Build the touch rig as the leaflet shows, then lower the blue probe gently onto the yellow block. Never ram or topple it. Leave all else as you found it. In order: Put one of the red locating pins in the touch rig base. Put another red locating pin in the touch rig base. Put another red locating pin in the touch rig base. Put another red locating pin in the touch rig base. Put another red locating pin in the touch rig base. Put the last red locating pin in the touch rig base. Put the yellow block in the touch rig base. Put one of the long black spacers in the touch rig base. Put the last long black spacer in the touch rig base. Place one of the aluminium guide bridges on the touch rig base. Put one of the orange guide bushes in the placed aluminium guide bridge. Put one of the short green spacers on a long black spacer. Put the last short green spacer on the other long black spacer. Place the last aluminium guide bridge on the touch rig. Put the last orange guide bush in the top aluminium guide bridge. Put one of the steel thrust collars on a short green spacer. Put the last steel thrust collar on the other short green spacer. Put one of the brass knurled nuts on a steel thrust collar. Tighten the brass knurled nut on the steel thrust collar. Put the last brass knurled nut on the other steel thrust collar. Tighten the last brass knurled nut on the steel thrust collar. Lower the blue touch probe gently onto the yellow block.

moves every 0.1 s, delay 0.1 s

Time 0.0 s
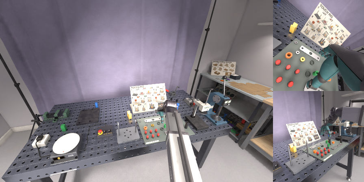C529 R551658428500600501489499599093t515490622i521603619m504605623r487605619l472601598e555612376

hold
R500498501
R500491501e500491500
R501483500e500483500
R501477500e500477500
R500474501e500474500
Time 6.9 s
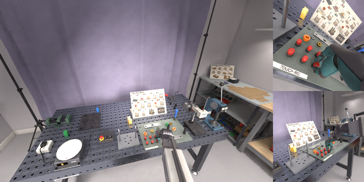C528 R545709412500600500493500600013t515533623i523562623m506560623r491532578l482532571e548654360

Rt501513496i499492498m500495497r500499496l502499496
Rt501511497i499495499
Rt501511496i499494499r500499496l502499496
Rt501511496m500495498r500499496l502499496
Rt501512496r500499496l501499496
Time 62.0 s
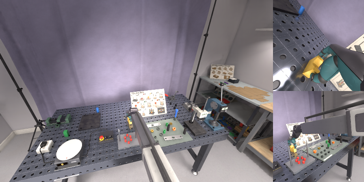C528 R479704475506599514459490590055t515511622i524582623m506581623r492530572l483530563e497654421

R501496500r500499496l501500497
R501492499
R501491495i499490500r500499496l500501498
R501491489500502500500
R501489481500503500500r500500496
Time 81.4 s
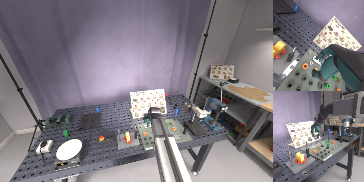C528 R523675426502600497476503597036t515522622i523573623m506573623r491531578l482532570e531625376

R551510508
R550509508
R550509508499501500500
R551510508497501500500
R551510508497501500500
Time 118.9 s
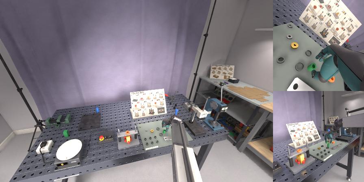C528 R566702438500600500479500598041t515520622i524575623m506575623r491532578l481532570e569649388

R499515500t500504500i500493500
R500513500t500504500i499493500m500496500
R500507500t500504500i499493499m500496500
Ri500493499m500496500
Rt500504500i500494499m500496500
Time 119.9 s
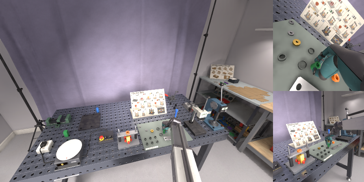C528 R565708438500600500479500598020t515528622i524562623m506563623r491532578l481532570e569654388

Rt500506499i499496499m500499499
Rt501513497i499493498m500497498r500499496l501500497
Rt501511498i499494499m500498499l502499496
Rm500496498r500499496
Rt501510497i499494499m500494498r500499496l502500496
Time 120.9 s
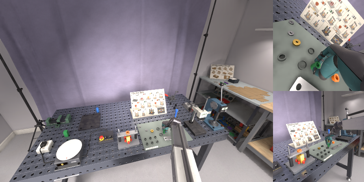C528 R565708438500600500479500598017t515529622i523560622m507562622r492530571l484531562e569654388

R494486498r500499496l500500498
R488483496r500500496l500501498
R482480494
R474475492r500500496
R466471490t501513496
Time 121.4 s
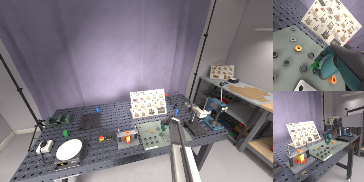C528 R560699436500600500479500598017t515529622i524560622m507562622r492529566l483531557e564646385

R460469489500499500500r500500497
R457470490t501515495i499493498m499493497
R455472491500499500500t501516494i499492498m499492496
R455473491t502517494i499491498m499491496
R454474490500498501500
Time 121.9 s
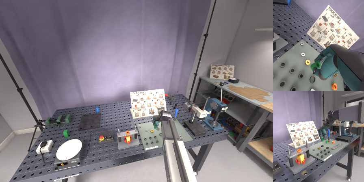C528 R535681430501600500478500598016t515530621i524560622m506562622r492529564l483531557e541630378

R453476491
R453478491
R453479491
R454482491
R458486492499500500500
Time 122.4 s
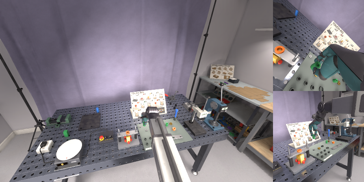C528 R512669425500600501476499597016t515530622i524560622m506562622r492529564l483531557e525622374

R468492494
R479498495
R490501497
R497501500t501511497i498495499m500495498
hold
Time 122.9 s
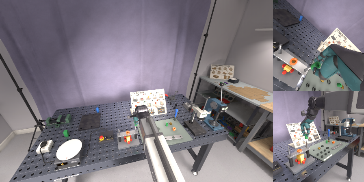C528 R496666421500600500477500597016t515530622i524559622m506562622r492529564l483531557e512618371

hold
Rt501512496
hold
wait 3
R502500501
hold
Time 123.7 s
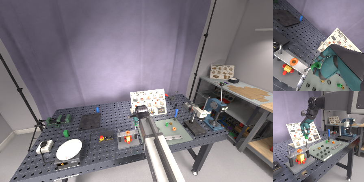C528 R496666421500600500476500597017t515529622i523560622m506562622r492529564l483531557e512618371

hold
hold
R500502501500500501500
R500504501
R501505501500500501500
R500506501
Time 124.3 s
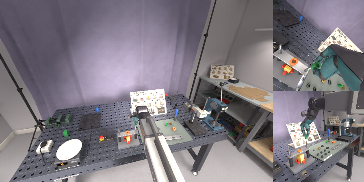C528 R496667421499600500476500597017t515529622i523560622m506562622r492529564l483531557e512619371

R500508501500500501500
R501510500
R501514500
R501519501
R500524501
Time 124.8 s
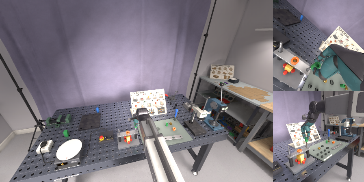C528 R496672421498600500476500597017t515529622i523560622m506562622r492529564l483531557e513624371

R501528500
R501524500t501513496i499494499
R501518501t501515495i499493498m500494498
R501510501t501513496i499494498m500495498
Rt501512496
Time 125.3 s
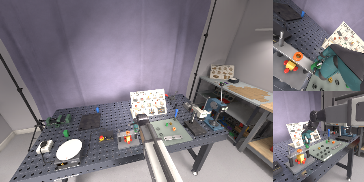C528 R496685421498600500476500597017t515529622i523560622m506562622r492529564l483531557e513634371

Rt501513496
Rt501515495i499492498m500494497
Rt501513496i499493498m500494498
Rt501512497i499494499m500495499
Rt501509498i499495499m500496499
Rt500503499i500498499m500499499r500500499
R501500501t500500499i500500499m500500499r500500501
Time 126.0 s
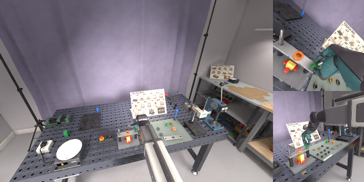C528 R496685421498600500476500597017t515529622i524560622m507562623r492529564l483531557e513635371

Rt500499500i500502500m500501500r499500500
Ri500503500m500501500r500500499
Rt500499500m500501500r500500499
Rt500498500i500503500m500503500
Rt500494500i500507500m500508500r500500503l500500503
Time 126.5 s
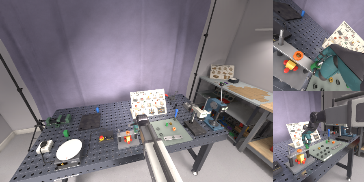C528 R496685421498600500476500597022t515527622i524563622m507564622r492529565l483531557e513635371

Rt500499500i500503500m500504500r500501505l500500506
R500499500t500497500i500506500m500505500r500501506l500501509
R500497500i500505500m500504500l500500505
R501491501r499501503l500500506
R502483501r499501503l500501506
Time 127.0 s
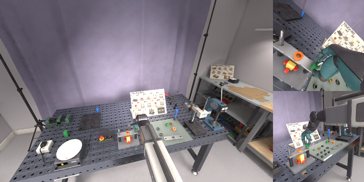C528 R496684421498600500476500597034t515523622i524571623m507572622r492530572l482531564e512634371

R504473502l500501506
R510470504r500501503l500501502
R526486511r500501502l500501502
R541504518l500501502
R546513522r500500501
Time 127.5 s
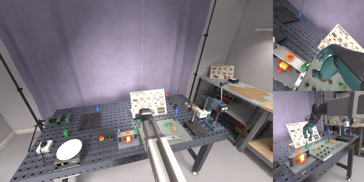C528 R504674425498600500476500597036t515522622i524573623m507573622r491531577l482532569e517625373

R546515522
R545515521
R545516521
R545517522501498499500
R544516522501497499500
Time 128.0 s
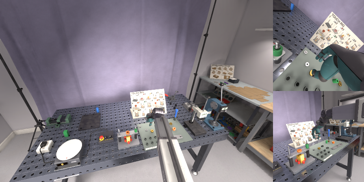C528 R529682436498600500476500597036t515522622i524573623m507573622r491532578l482532570e538631384

R544517521500497499500
R544517521500498499500
R543517522500499499500
R543517522500499499500
R543517522
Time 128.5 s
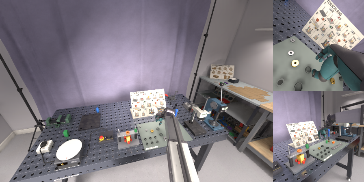C528 R553692448499600500471500596036t515522622i524573623m507573622r491532578l482532570e559640397

R541517522
R539517521
R534515519
R526511515
R517507510
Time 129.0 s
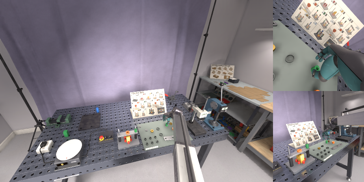C528 R574701459500600500471500596036t515522622i524573623m507573622r491532578l482532570e578648409

R508504505
hold
hold
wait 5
R499499500
hold
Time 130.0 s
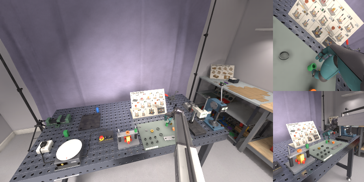C528 R577702461500600500471500596036t515522622i524573623m507573622r491532578l482532570e582649412

hold
R500502500i500502500
R500507500t500504500i500498500m500497500
R500513500t500505500i500497500m500496500
R500514500
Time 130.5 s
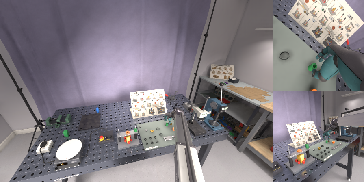C528 R577703461500600500471500596035t515523622i524573623m507573622r491532578l482532570e581650411

R500511500t500504500i500497500m500496500
R500507500t500503500i500497500m500496500
Rt500503500m500496500
Rt500504500i500497500m500496500
Rt500504500m500496500
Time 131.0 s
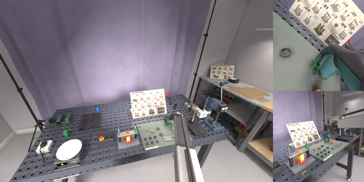C528 R577708461500600500471500596023t515529622i524568623m507566622r491532578l482532570e581655411

Rt500499500i500497500m500498500
Rm500501500
Ri500497500
Ri500497500
hold
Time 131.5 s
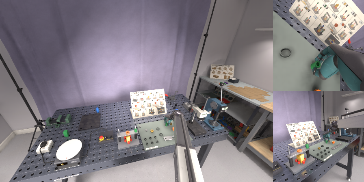C528 R577708461500600500471500596022t515528622i524564623m507566623r491532578l482532570e581655411

Ri500497500
Rt500501500i500501500
Rt500507498i499499499m499497499r500499498l501500499
Rt501509497i499497499m499496498r500499496l501499496
Rm500496499l502499496
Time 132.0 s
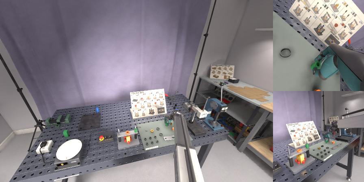C528 R577708461500600500471500596020t515529622i524563623m506566623r491531578l482532570e581655411

Rt501508498i499495499m500496499r500499496l502499496
Rt501509498i499494499m500495499r500499496l502500496
Rt501511497m500494498r500499496l501499496
Rr500499496l501499496
Ri499494499m500494498r500499496l501499496
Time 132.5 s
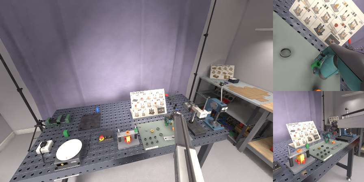C528 R577708461500600500471500596017t515531621i524563623m506564623r492530572l483531563e581655411

R500499501r500499496
R500496501r500499496l500500498
R499492500r500499496l500501498
R496489499
R492488498r500500496l500501499
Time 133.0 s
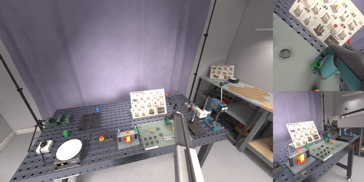C528 R577706460500600500471500596017t515531621i523562623m506564622r492528567l483530558e581652411

R484487496500499500500
R475486494
R465484491
R458482488500499500500
R454480486t501512496r500501498
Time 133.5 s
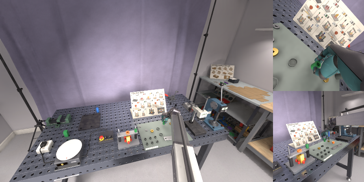C528 R563698457500600500470500595017t515531622i523562623m506564622r492528565l483531557e567645406

R452480485500499501500t501514495i499493498m499493497
R452481485t501516495i499492498m499492497
R451481485499499500500t501517494
R452482484
R452482484
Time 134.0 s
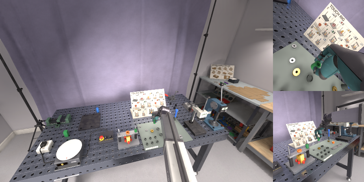C528 R539688449500600500469500595016t515532621i524562623m506564622r492529564l483531557e549637399

R452482484
R453483483
R452483482
R452484483
R452485482
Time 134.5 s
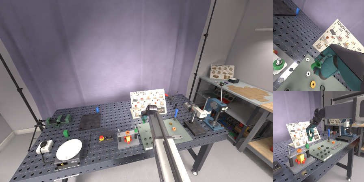C528 R512678440500600500468500595016t515532621i524562623m506564622r492529564l483531557e526629390

R453485481
R453485480
R452486479
R453487477
R454488475
